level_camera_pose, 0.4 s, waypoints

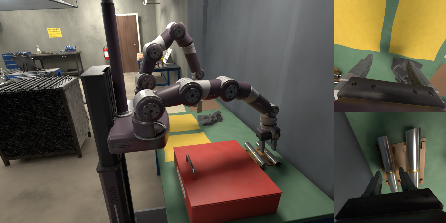R 489 581 808, 16 99 3, -99 16 -7, 48. L 171 471 1128, 0 100 0, -13 0 99, 94. Base. Camera 631, -2 40 92, 100 4 0
R622645452516599503401516493048 L543618532500600500487500599094 B500500500

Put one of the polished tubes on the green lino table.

R623651452516599503402516493048
